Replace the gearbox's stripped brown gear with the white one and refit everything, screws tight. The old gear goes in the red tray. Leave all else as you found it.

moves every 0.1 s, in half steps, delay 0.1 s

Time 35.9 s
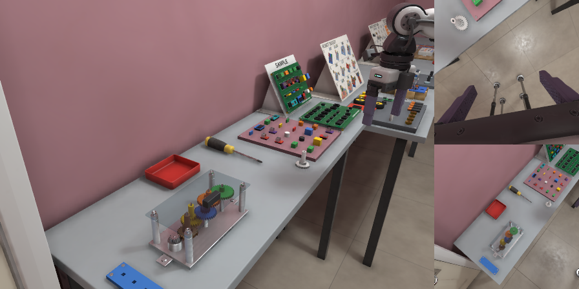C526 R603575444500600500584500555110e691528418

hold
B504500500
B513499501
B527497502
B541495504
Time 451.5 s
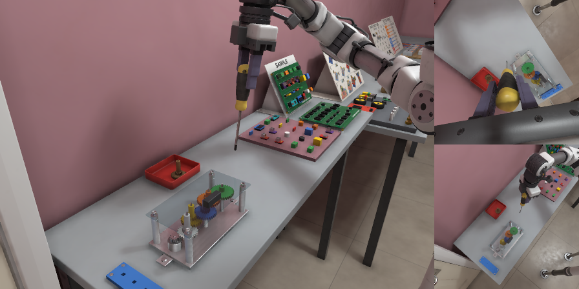C526 R517550430489599494543499410033e586535484

R511518567486388512500e549540514
R511528561485390508500e548514511
R510538557485390506500e534500506
R513548559484390502500e521492503
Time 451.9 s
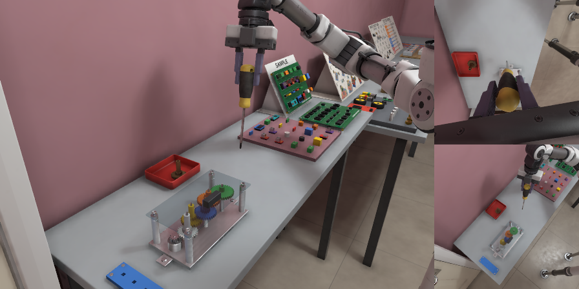C526 R519554445494597475597499475033e595545487

R516550562483390498500e508482500
R517558568483390496500e497464497
R519570574484390494500e494448493
R517578568486404493500e487444491
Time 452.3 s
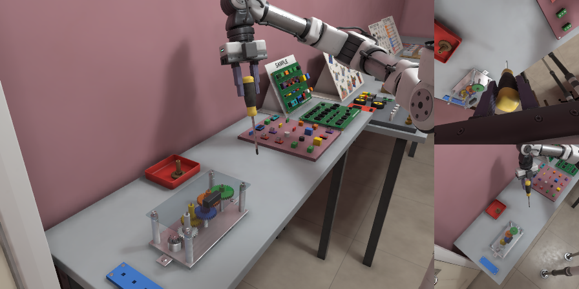C526 R522565458518593468588499548033e597541488

R512580547492434494500e487454491
R495574530498464500500e485464491
R471560532506486507500e483466490
R451552541512496514500e478462487
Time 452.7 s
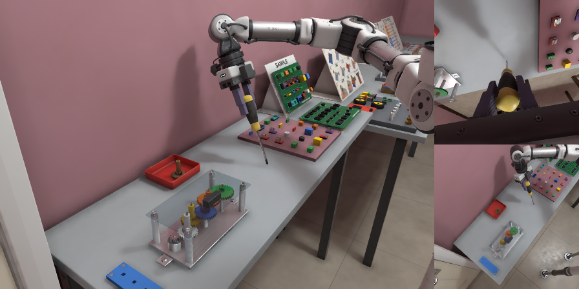C526 R523581467533591474561500579033e595532486

R441560546518500520507e479480491
R441574544521500528500e492506500
R446586540522500531500e504526507
R455592532522500531500
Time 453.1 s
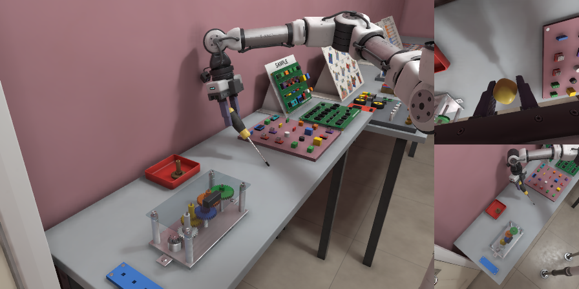C526 R512593476520597485561499580033e591529484

R463594526522500530500
R473586517519500524507
R484570508512500515507
R491552506506502509500
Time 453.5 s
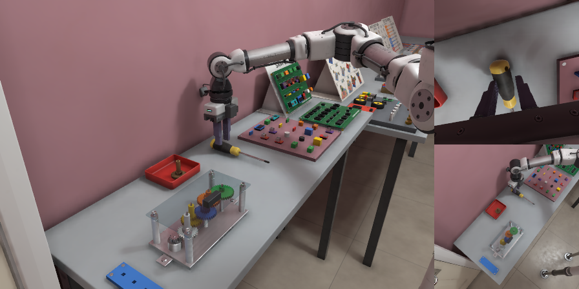C526 R505610481503600498560500580031e593536486

R496530501501500504507
hold
hold
R500510500
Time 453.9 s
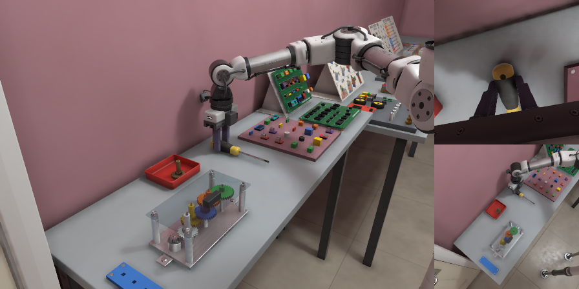C526 R504614482500600500560500580032e593538487

hold
hold
R500508500500502500528
hold
hold
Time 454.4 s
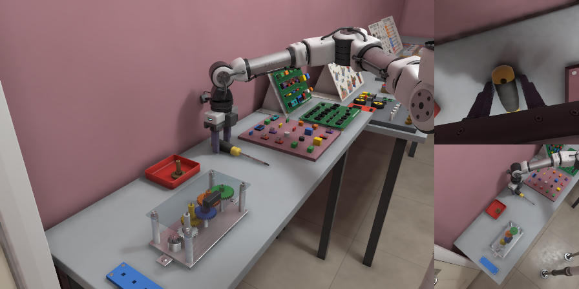C526 R504616482500600500561500580046e593539487

hold
R500488500
R500464500
R504432499
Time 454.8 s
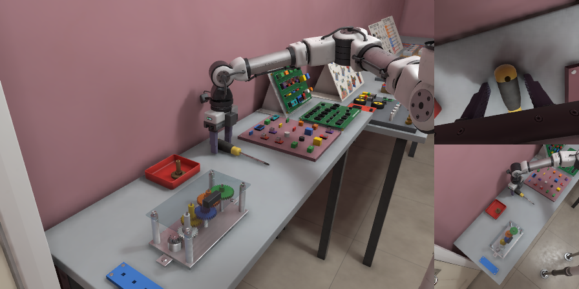C526 R504614482500600500561500579060e593539487

R509402494
R523390484
R545394466
R564406453
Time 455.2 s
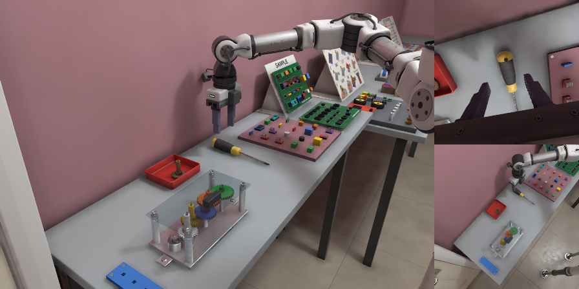C526 R507595480500600500561500579060e597530486

R575418444
R570432449e567478495
R556450459e549500500
R537468474e529506501
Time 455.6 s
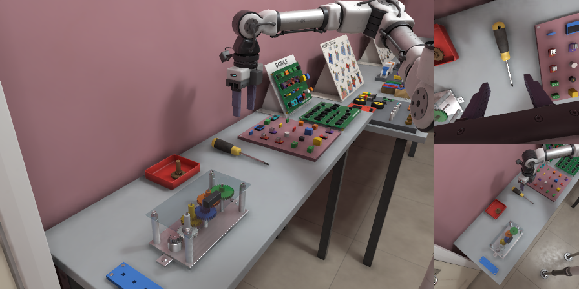C526 R521580469500600500561500579060e610520484

R517486487
hold
R500500500500500500500
hold
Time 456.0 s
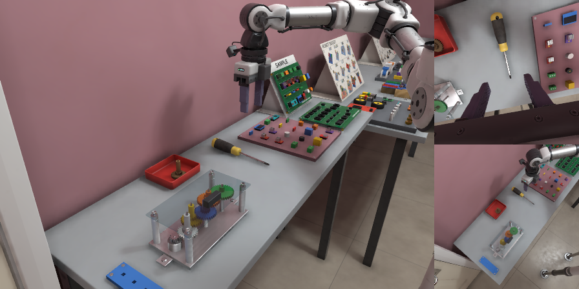C526 R525577467500600500561500579060e614521484

R500500500
hold
hold
hold
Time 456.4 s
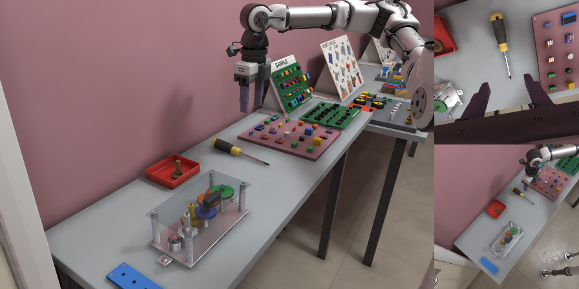C526 R525577467500600500561500579060e614521484

hold
hold
hold
hold
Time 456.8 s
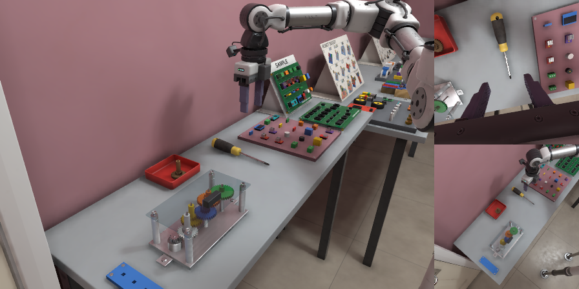C526 R525577467500600500561500579060e614521484

done
